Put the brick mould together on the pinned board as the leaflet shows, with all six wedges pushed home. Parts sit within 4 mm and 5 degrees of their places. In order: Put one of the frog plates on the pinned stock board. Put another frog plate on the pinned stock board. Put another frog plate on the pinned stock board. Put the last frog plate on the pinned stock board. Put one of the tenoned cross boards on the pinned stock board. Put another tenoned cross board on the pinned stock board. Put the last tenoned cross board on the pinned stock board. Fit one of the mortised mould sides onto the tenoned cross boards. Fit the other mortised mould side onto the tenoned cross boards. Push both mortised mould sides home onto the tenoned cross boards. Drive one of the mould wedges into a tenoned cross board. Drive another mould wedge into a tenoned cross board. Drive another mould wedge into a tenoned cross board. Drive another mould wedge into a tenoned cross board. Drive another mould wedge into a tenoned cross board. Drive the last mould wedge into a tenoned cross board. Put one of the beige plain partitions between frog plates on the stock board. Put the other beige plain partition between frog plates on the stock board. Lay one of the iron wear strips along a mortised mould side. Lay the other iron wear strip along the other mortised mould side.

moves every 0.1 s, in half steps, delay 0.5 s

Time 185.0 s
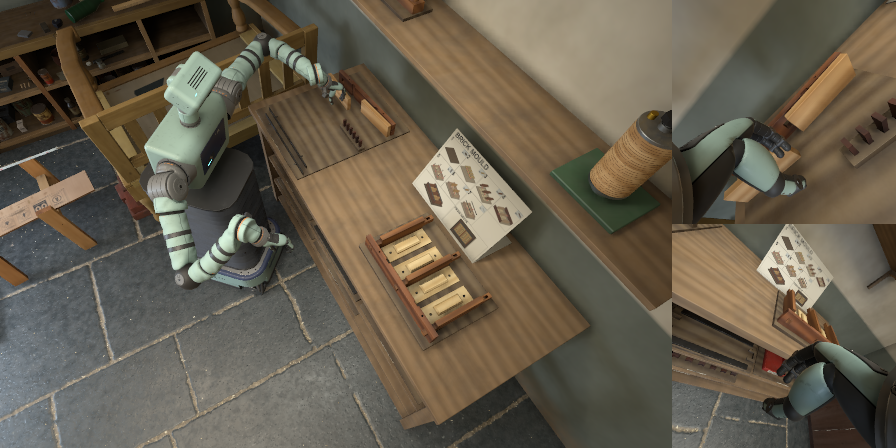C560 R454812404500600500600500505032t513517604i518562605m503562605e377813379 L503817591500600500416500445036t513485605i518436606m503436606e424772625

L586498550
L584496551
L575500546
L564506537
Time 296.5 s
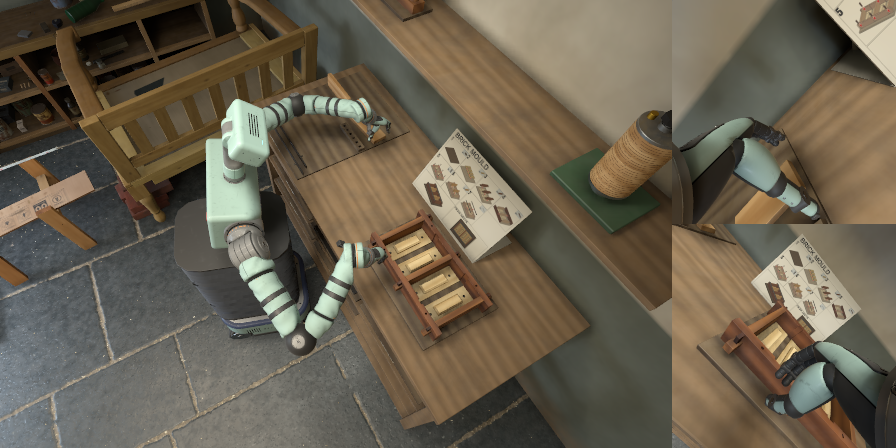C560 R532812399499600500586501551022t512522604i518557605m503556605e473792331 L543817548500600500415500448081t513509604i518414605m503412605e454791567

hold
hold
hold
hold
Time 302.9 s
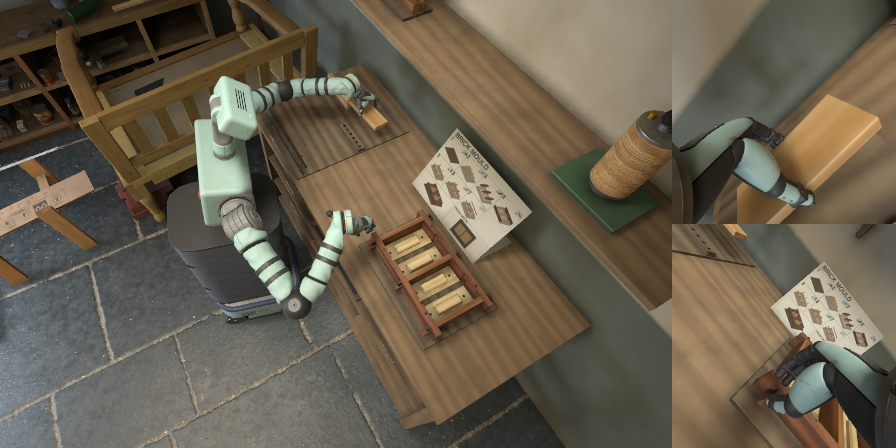C560 R525812421499600500584501554022t512522604i518557605m503556605e471792347 L537817578501600500417500445066t513500605i517420607m503422605e446790580

hold
L492500471496498508500
L485504440490498514500
L481506417486498520500
L480508407483498523500
L478510402481498526500
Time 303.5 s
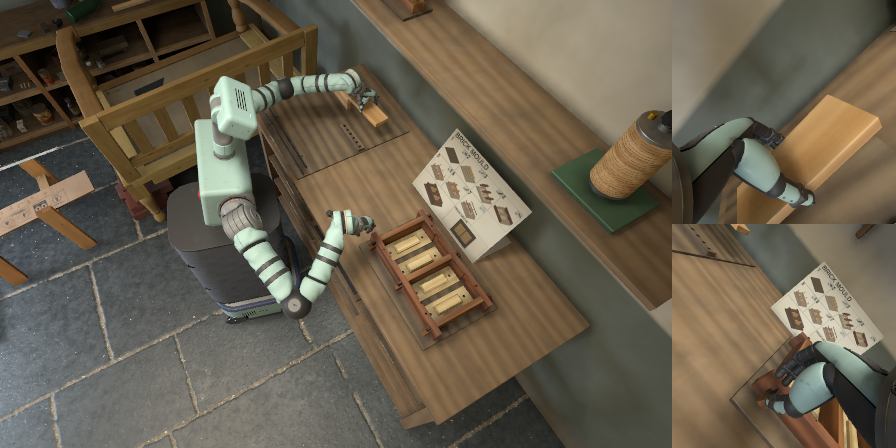C560 R525812421499600500584501554022t512522604i518557605m503556605e471792347 L537815578500600500417500445066t513500605i517420607m503422605e446790580

L476510402480496526500
L478510402481496526500
L478510402481498526500
L476510402480498526500
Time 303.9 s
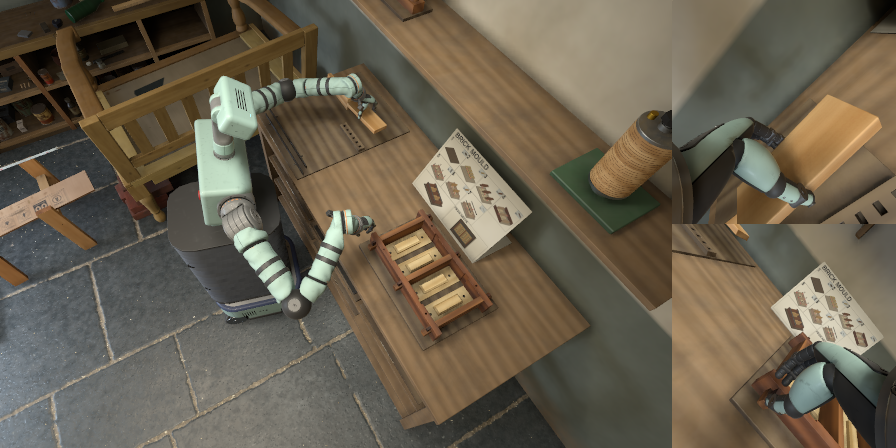C560 R525812421499600500584501554022t512522604i518557605m503556605e471792347 L534817564489599492418486444066t513500605i517420607m503422605e452790575

L476510402480496526500
L478510402481496524500t501485501
L479512404481498524500
L478520412483498523500
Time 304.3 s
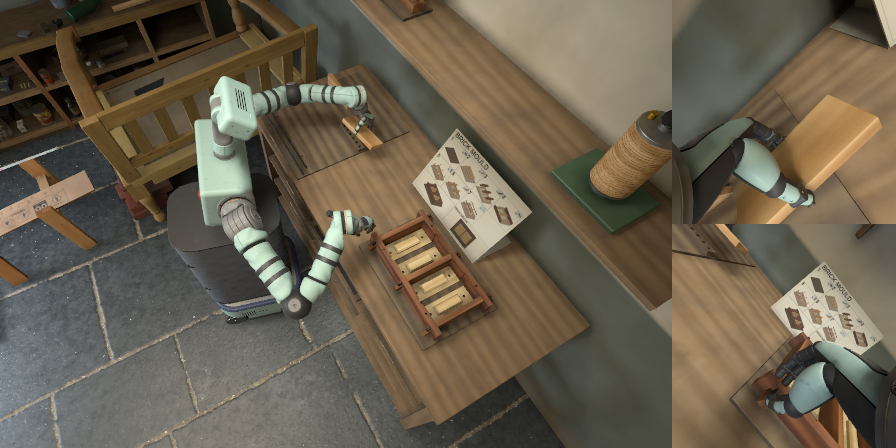C560 R525812421499600500584501554022t512522604i518557605m503556605e471792347 L529820542471593478425464445066t513500605i517420607m503422605e459789568

L480530426486496520500
L489542457489498512500
L495548487
L496544499e493538487
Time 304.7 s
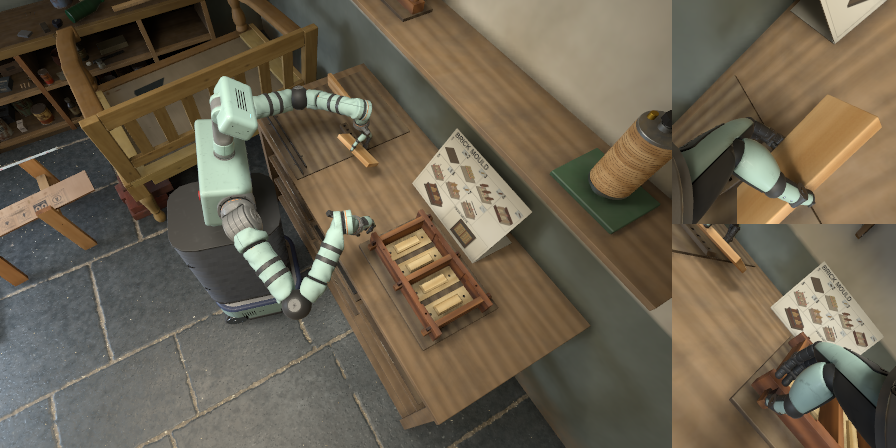C560 R525812421499600500584501554022t512522604i518557605m503556605e471792347 L524823520455582465435443450066t513500605i517420607m503422605e465787560

L496532501
L498516501
hold
hold
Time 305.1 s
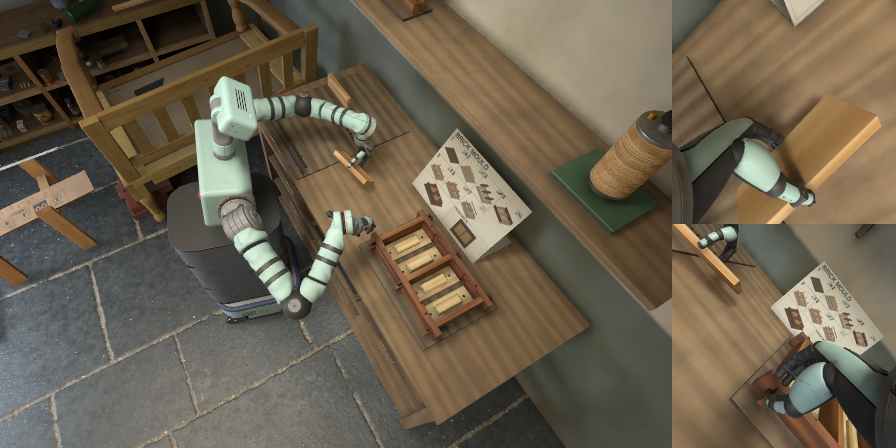C560 R525812421499600500584501554022t512522604i518557605m503556605e471792347 L521831506446572457443431455066t513500605i517420607m503422605e467792554

hold
hold
hold
R492498531506500492500t500497500i500503500m500504500
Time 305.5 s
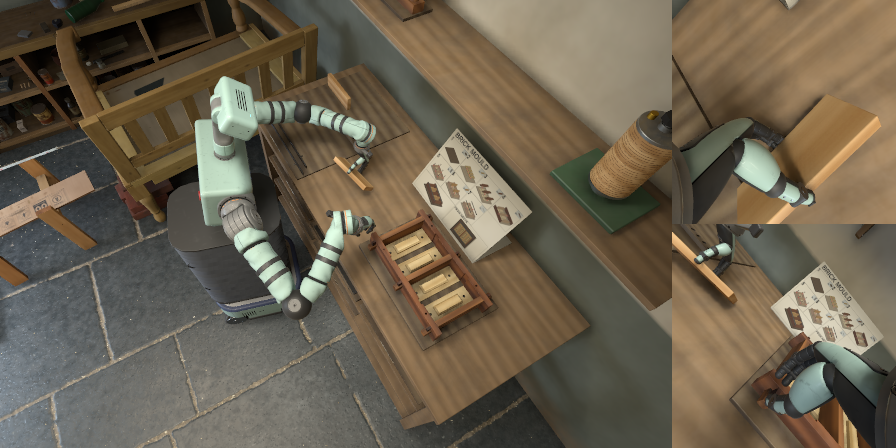C560 R525812421499600500584501554022t512522604i518557605m503556605e471792347 L521837506446572457443431456066t513500605i517420607m503422605e466796552

R485500560513498483500t500492500i500508500m500508500
R484500580517496475500m500508500
R483502589520496472500e512576553
R480502594522496471500e507586563
R480502594522498471500
R481502596522498471500
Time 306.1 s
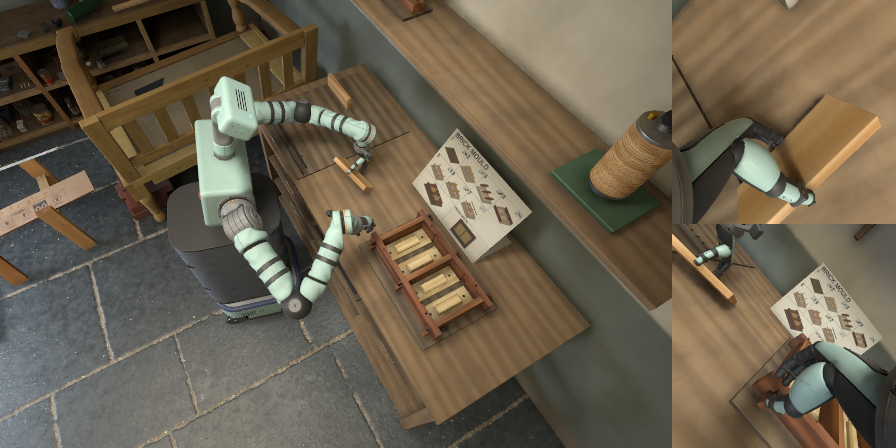C560 R525812425503600503584495555024t512521604i518558605m503558605e472796350 L521837506446572457443431455066t513500605i517420607m503422605e466796552

R481502596522496471500
R480502594521496469500
R482504593521496469500
R485510595522498471500
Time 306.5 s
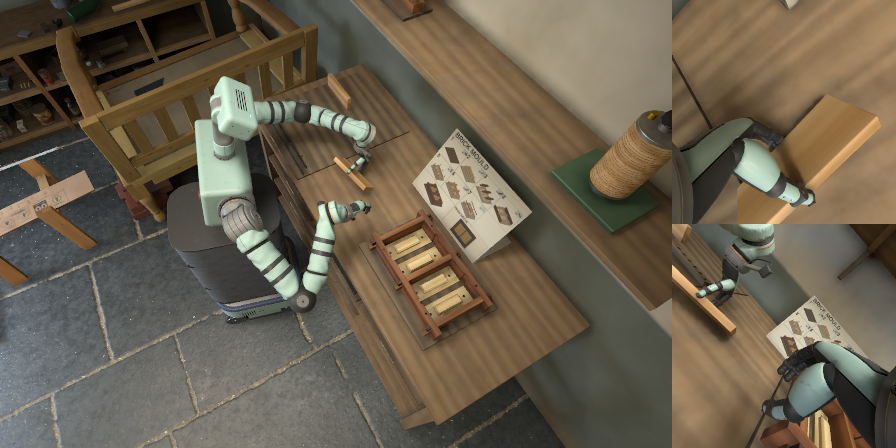C560 R522813445523596518579470554037t512514604i518565605m503565605e474813362 L521837506446572457443431456066t513500605i517420607m503422605e466796552

R489518589520498472500
R499536570514498478500e476526540
R508552548509498488500
R514552527
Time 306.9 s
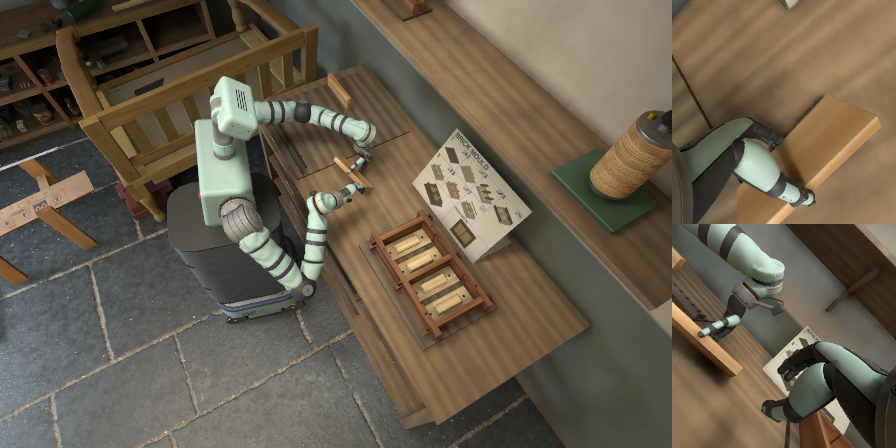C560 R519814467542584534568446549038t512514604i518565605m503565605e470828379 L521837506446572457443431456066t513500605i517420607m503422605e466796552

R513542512
R506522504
hold
Lt499486501
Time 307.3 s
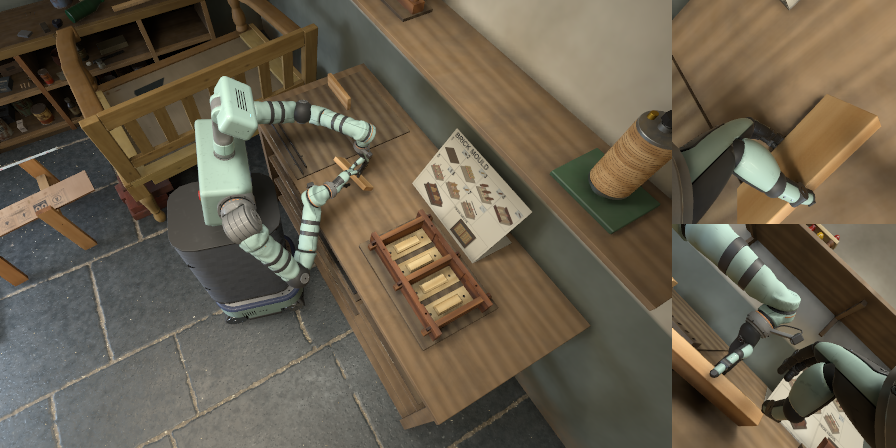C560 R518820485555571544557429542038t512514604i518565605m503565605e464836390 L521837507446572457443431456066t513500605i517420607m503422605e466796552

R499498498
hold
hold
hold
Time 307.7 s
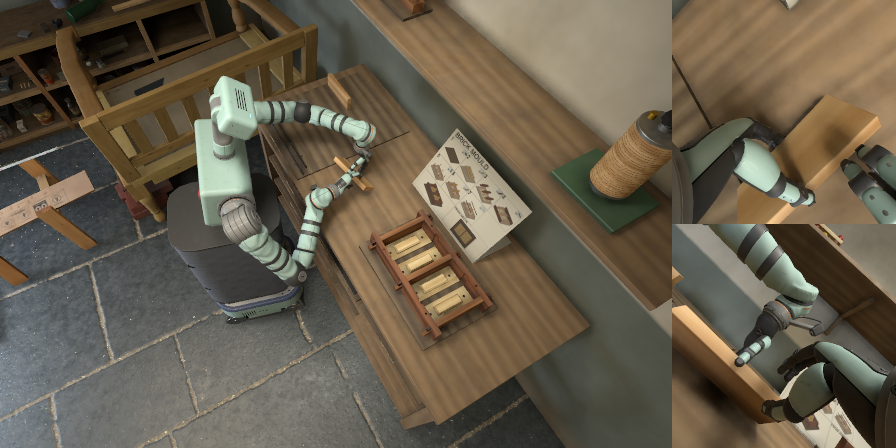C560 R520828488556570545556428542038t512514604i518565605m503565605e463837391 L521837506446572457443431456066t513500605i517420607m503422605e466796552

R506506504499500498500
R513514508
R514516510
R512514511
